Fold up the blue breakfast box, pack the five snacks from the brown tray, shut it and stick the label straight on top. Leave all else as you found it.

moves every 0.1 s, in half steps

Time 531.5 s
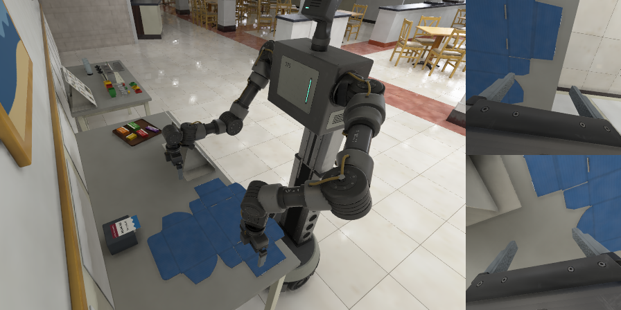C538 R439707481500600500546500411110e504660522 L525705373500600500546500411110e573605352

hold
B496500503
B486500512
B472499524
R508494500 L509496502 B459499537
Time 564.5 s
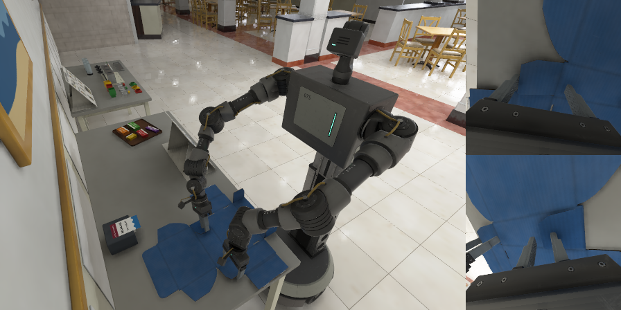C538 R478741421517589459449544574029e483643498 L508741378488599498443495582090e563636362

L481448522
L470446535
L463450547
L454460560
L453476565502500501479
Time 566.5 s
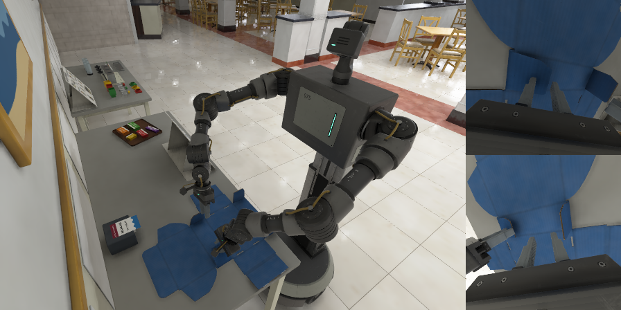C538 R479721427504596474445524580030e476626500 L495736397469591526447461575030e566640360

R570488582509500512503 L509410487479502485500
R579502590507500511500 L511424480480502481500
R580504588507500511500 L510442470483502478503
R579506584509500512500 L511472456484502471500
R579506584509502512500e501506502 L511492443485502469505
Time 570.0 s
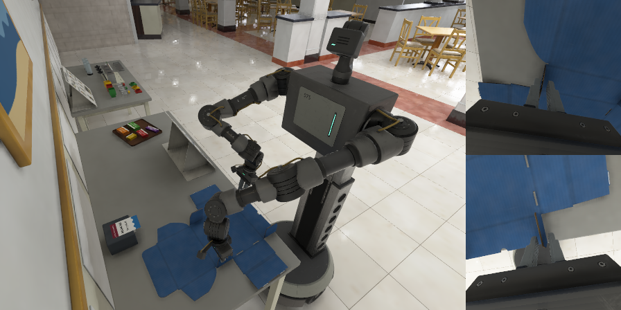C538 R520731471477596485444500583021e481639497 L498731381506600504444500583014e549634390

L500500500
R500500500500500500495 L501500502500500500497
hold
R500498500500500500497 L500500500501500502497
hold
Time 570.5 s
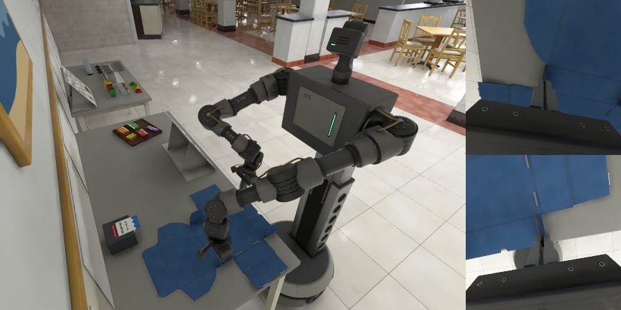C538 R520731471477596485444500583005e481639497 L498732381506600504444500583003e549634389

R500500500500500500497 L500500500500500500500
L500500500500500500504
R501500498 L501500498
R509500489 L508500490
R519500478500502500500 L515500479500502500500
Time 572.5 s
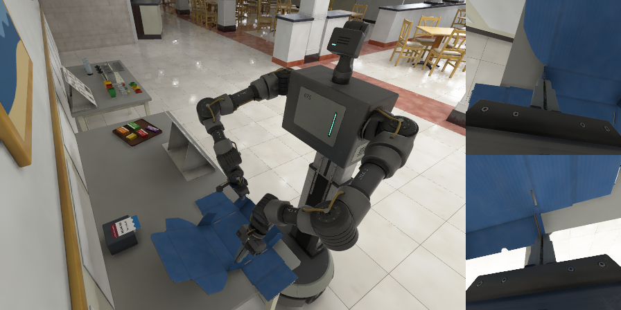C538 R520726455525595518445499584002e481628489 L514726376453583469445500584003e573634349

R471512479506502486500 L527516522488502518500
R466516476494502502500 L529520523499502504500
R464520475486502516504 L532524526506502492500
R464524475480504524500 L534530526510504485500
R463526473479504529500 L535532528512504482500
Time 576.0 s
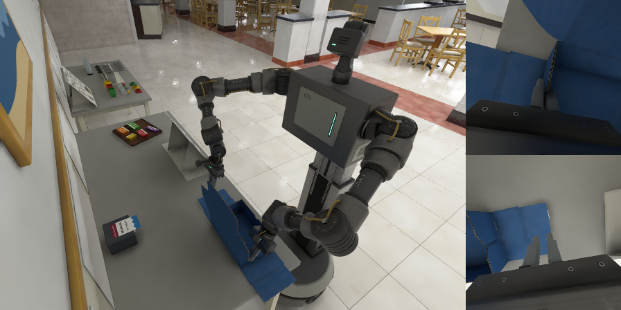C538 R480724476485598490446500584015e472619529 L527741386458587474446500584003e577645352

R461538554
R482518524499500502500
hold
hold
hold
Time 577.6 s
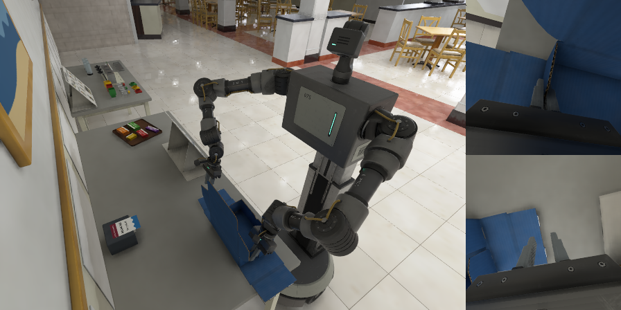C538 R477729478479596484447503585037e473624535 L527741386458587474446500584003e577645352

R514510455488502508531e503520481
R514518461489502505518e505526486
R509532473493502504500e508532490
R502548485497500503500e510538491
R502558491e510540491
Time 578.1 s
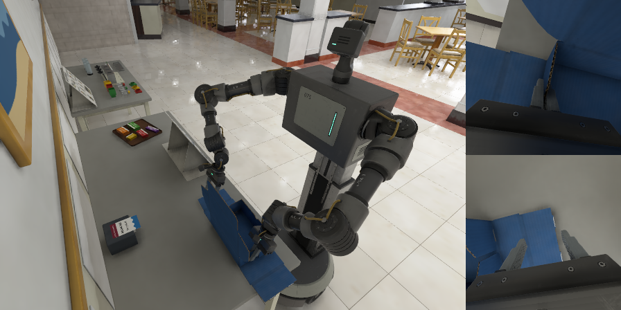C538 R480735470474594477448507585070e474630531 L527741386458587474446500584003e577645352

R499556496498500501500e511536493
R500542494e508528492
R502528491
R508514483
R509504481
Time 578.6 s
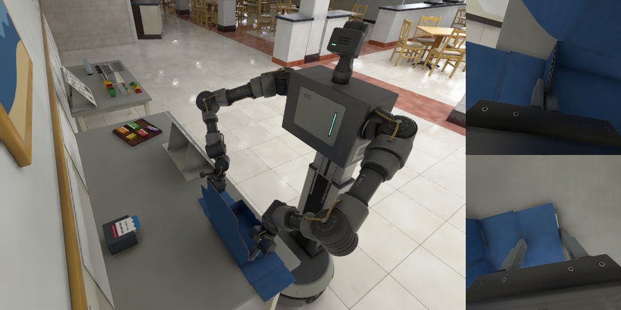C538 R481744469474594477448506585071e476637528 L527741386458587474446500584003e577645352

R509494479
R506482484
R507466481
R511460478
R515458471
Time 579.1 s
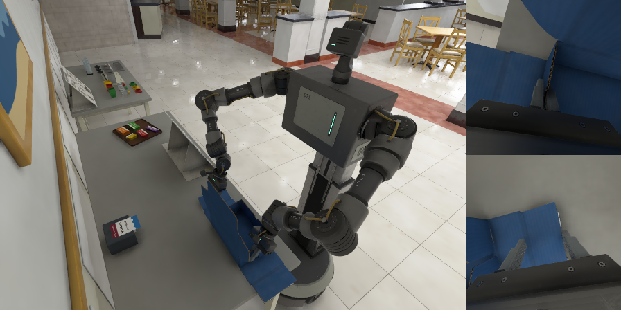C538 R482739467473594477448506585072e475634527 L527741386458587474446500584003e577645352

R518460466
R522464459
R525470456
R529478448
R525486454
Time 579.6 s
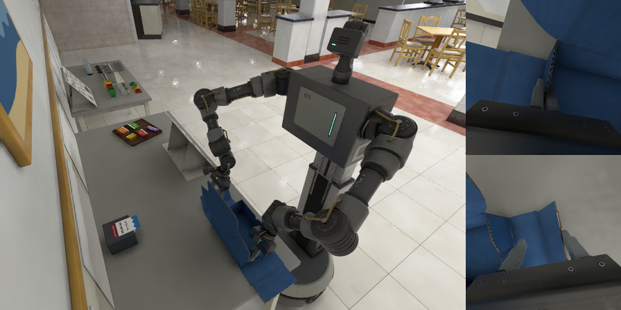C538 R486731460473594477448506585071e474630519 L527741385459587474446500584003e577645352

R502488491
R475488536e492478548
R456490568
R452496575501500498482
R463502568505500496500
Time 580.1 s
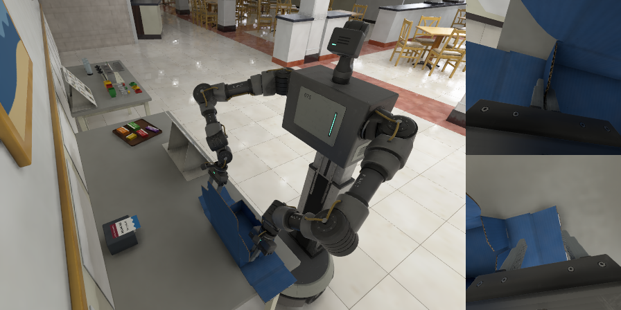C538 R482728467474594477448507585070e473626529 L527741385459587473446500584003e577645352

R477504554509500493464
R487506545512500492500 L497518497
R489506544514500492462
R488506547514498492500
R489506544512500491500
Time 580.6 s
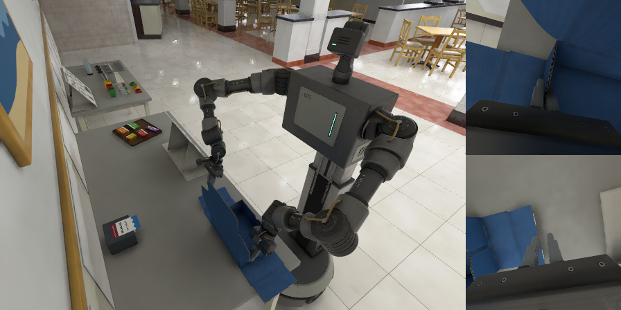C538 R479728480480597485448502585015e473624537 L527741385459587474446500584003e577645352

R493504527509500493500
R496502509
hold
hold
R498532494e502516485
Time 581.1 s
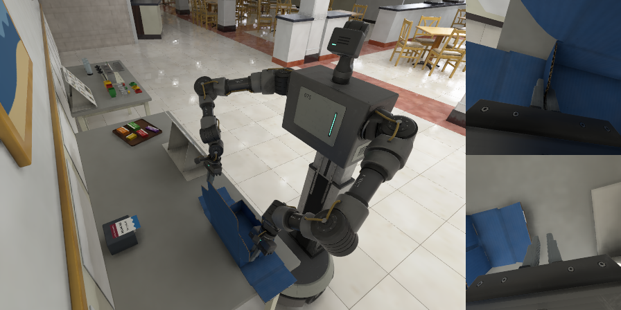C538 R478729484482598489448500585015e473623538 L527741385459587473446500584003e577645352

R500562492
R502580491
R503572489
R509546481
R513514473
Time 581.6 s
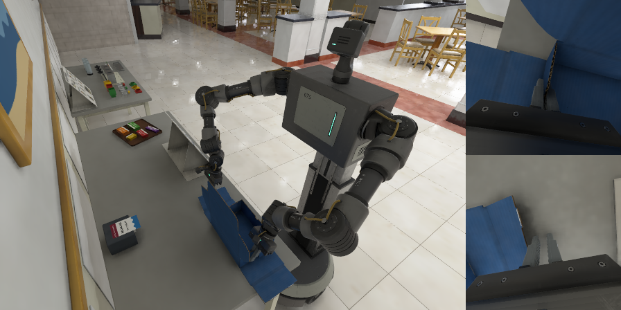C538 R479744482483598489448500585015e475633533 L527741385459587474446500584003e577645352

R513482473499500502500
R515462471497500503500
R518448468495500505500
R520440466496500507516e489468476
R519436464
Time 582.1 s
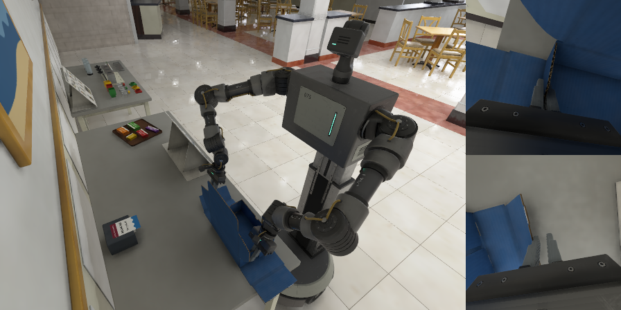C538 R483734476479597487448500586015e474629529 L527741385459587473446500584003e577645352

R520436461501500502535
R523444456
R525450454500500500530
R529456446
R533462439499500498517
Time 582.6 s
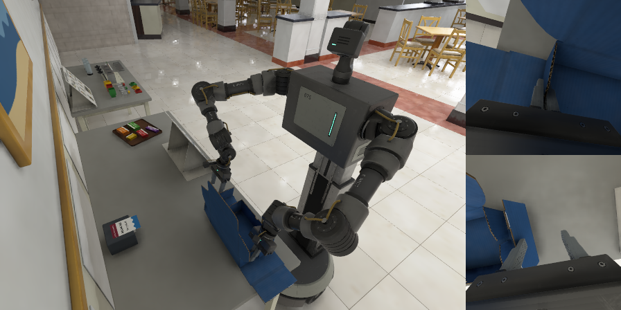C538 R489721466478597486448500585070e472621518 L527741385459587473446500584003e577645352

R539476429495500495500
R543488424487500491500e508500452
R541504424482500488500
R537516432480500487500
R528530445480500489500
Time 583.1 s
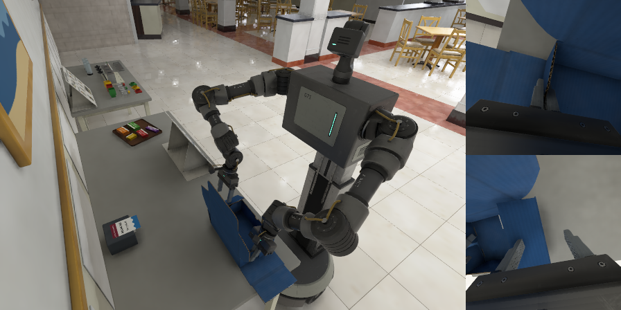C538 R499718449485596476448513585080e474623507 L527741385459587474446500584003e577645352

R519536462485500492492
R509536479492500494500
R505532488497500497473
R502522491
R503516489500500500474
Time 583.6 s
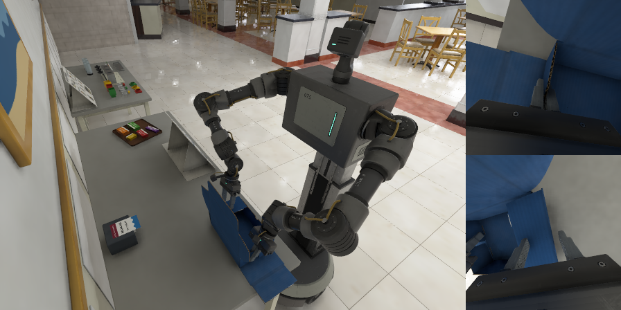C538 R502725444489595469449521584053e475631509 L527741385459587474446500584003e577645352

R508510483
R511510478502500501497
R511516478508500506500
R506526484517500510500
R504546491526500512500
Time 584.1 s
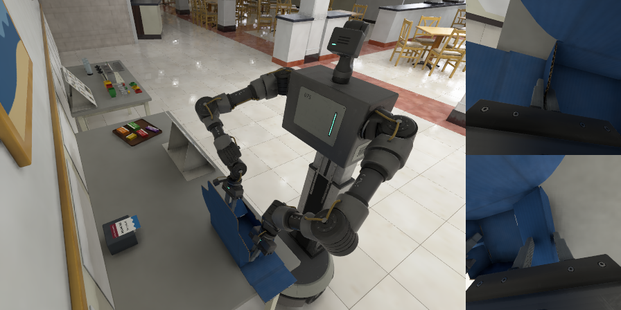C538 R505728440485595474448515584039e478633500 L527741385459587474446500584003e577645352

R501560496532500510500
R499570498524500504500e536530436
R499568496512500499500
R499546496
R498522499501500498486
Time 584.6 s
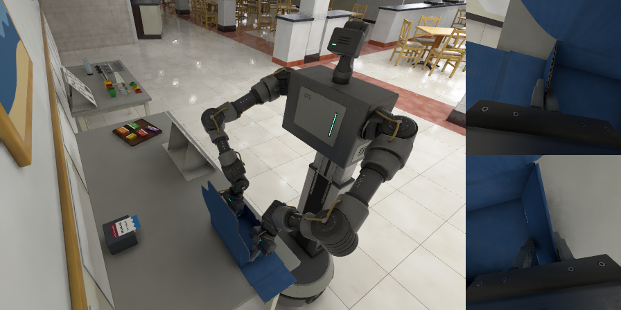C538 R505742440482598489448500586040e485639487 L527741385459587474446500584003e577645352

R496506501
R495502504500500500490
R492500508500500500490
R489498511500500500490
R487496514
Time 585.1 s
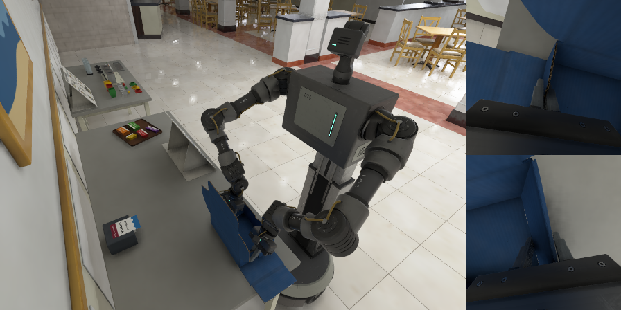C538 R504742440483598489448501585035e485639489 L527741385459587474446499584003e577645352

R489496511501500502490
R490496509501500502490
R493498506500500500490
R495498504500500500490
R496498501500500500490
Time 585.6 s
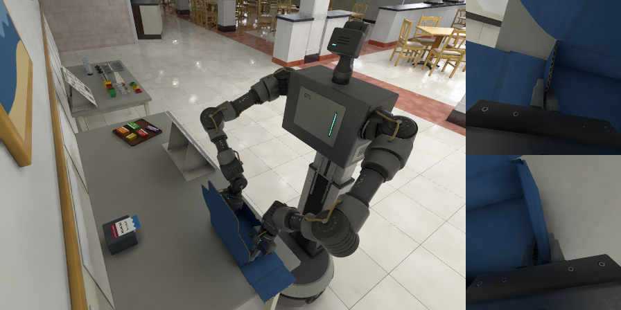C538 R503742442482598489448500585021e484639490 L527741386458587475446498584003e577644351

R496498501500500500490
R498498499500500500491
R499498496500500500492
R501496496499500498493
R500494494499500498494
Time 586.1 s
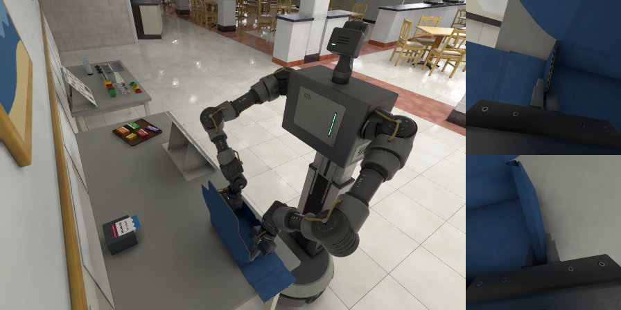C538 R503742443482598490448499585011e484639490 L527741386458587475446498584003e577644351

R502496493498500499495
R502496493498500499495
R502498493498500499495
hold
hold
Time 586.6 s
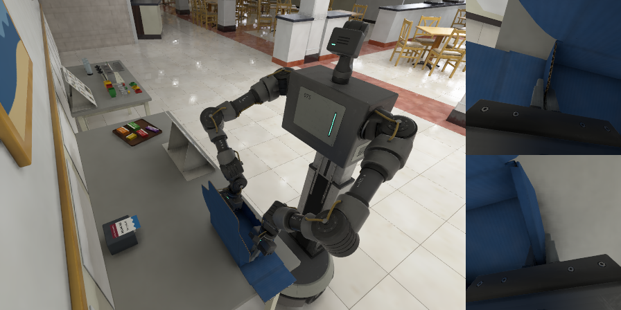C538 R502742443481598491448498585009e484639490 L527741386458587475446498584003e577644351

hold
hold
hold
hold
R504496491496500499508 L499514496496500501510
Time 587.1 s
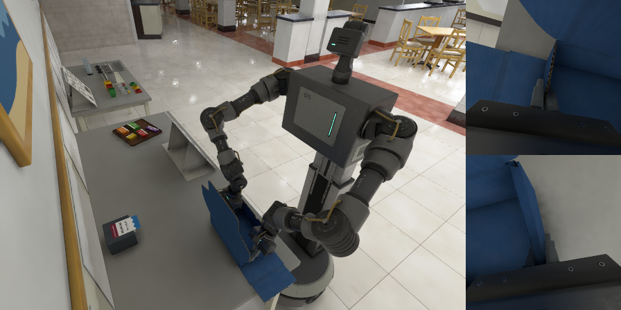C538 R502742443481598491448498585009e484639489 L527741386458587475446498584003e577644351

R504496491494500500500 L501510496496500501512
R504496491492500502500 L501506496
R503498495495500504508 L499498498
R503500495495500504500 L499470498504500507500
R502500499495500504500 L499440498513502511500
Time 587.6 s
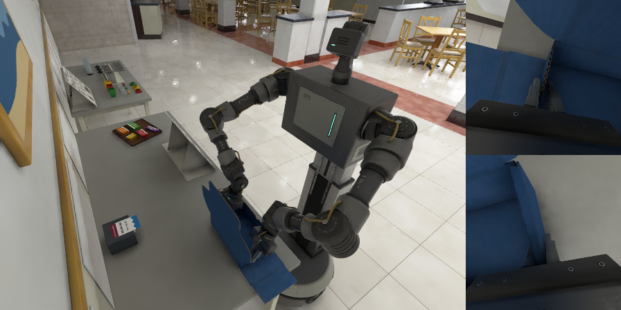C538 R503742442479597488448500586010e484639490 L527739385457587475447498585015e578643350

R500500500495500505500 L503418495520502513500e537440440
L503422497522502511500
L501450498514502506500
L500480500
L498498501
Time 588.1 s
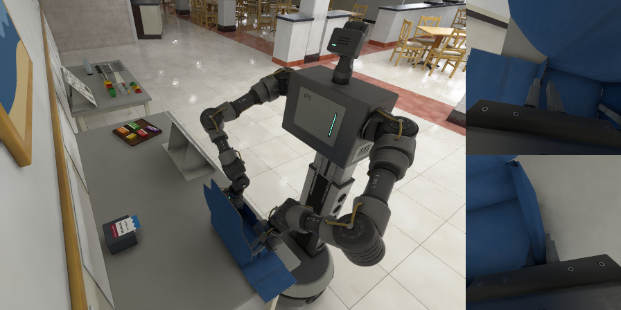C538 R503742442477596486448500585010e484639490 L528725384451586488449483584015e585633340

hold
hold
hold
hold
R503500503
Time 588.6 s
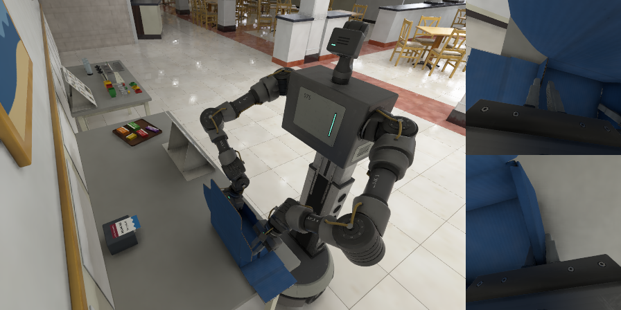C538 R503742442477596486448500586010e484639490 L528725384451586487449483584015e585633340

hold
R503500503
hold
hold
hold
R500502500499500502505 L502488501505500503496
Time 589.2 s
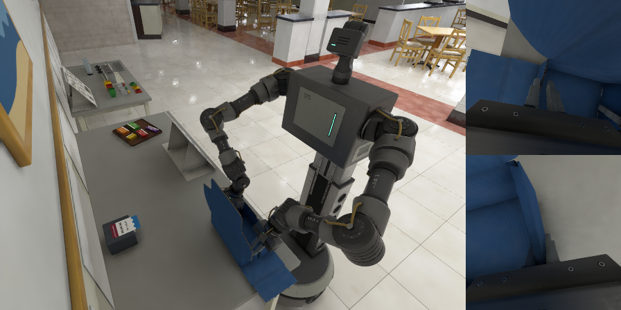C538 R503742442477596486448500586010e484640490 L528725384451586487449483584015e585633340

R500504500497500505500 L507474504508500506500
R500510500494500508500 L517470508512500505500
R502514499492500510500 L527478513513502501497
R502520499494500510500 L541490522512504492500
R501528502 L554500529511504487497
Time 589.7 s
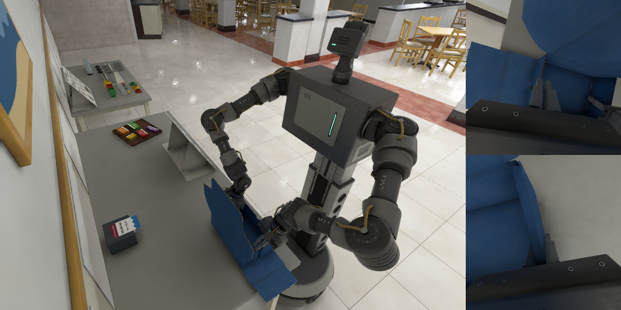C538 R503743442474595484448500585009e484641491 L533719387450587496450475583006e591631335

R501534502 L557508532510504485500
R501534502 L551514527511504487500e505500496
R501532502 L531522516508504492500e508508500
L512530505503502495500
L500536500
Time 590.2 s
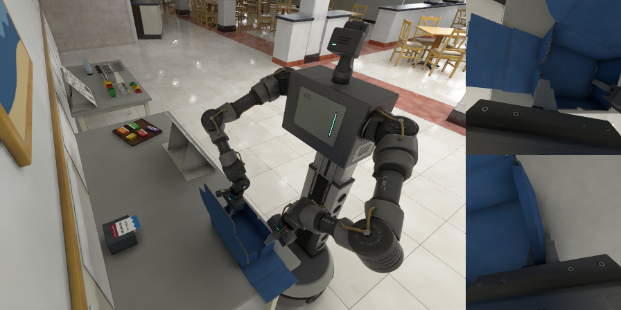C538 R503744442476596485448500585009e485641491 L543724392458591503450474583000e593632335

L498532501
L500524500
L505516503
L504486501
L498462499499500498500
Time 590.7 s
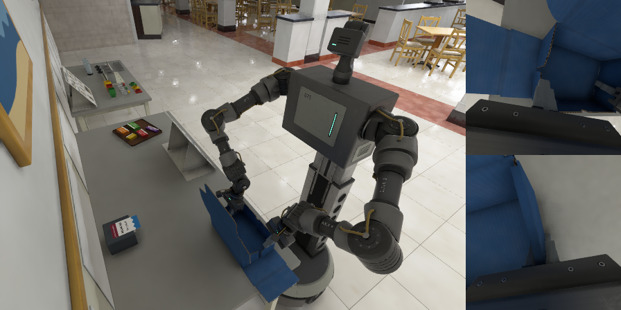C538 R503744442476596485447500585009e485641491 L543726392458591502450474582000e593634335

L466460482497498505500
L440476469492496510500
L424494459492496515500
L424500459492496515500e493502506
L448514469492496510500e497508503
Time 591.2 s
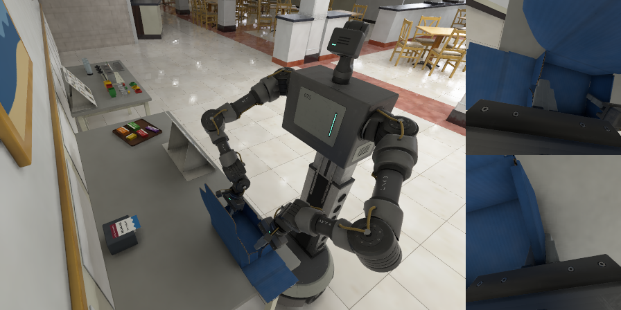C538 R503744442476596485448500585009e485641491 L530721385450587497450474582000e592631335

L473526487e499516504
L495538497499500502500e506526507
L498536501
L500526500
L497512497
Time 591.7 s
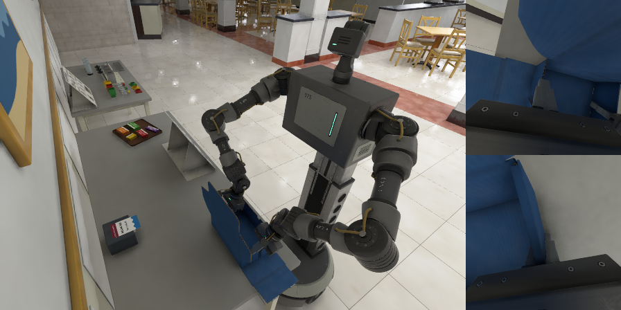C538 R503744442476596485448500585009e485641490 L528726384448585495450474583000e592635336

L495486495
R501526502 L497464490499500498507
R501522502 L520460474500500492500
R501518502 L550474455499502482509
L572488437497502476500
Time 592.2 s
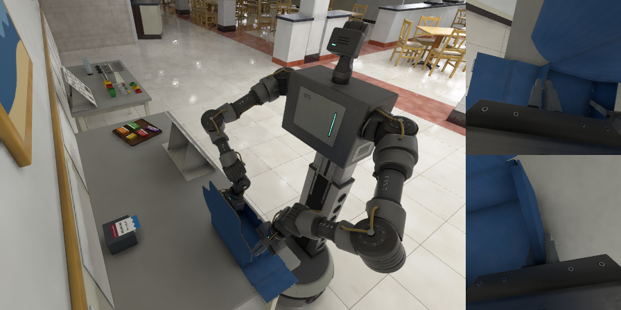C538 R503744442475596485448500586009e485642490 L532720380452588495449477583008e594629333

R501518502 L580496428499504473505e540452472
L581500426498504471500e544456471
L579502426498504471500e545462475
L575514425495502474500e544478480
L567526426494502479500
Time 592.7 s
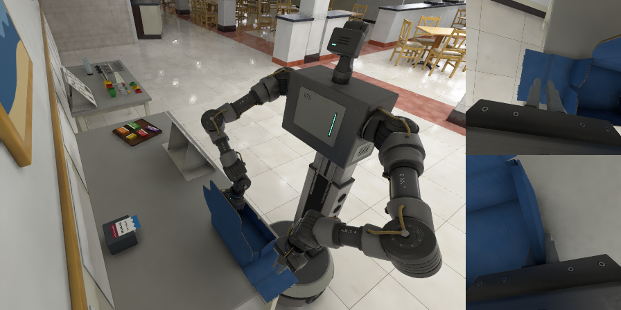C538 R503744442474595485448500586009e485642491 L551720362472596494448490585013e605620326

L558544424493502481500
L548550427491500484503
L530538450493500489500
hold
hold
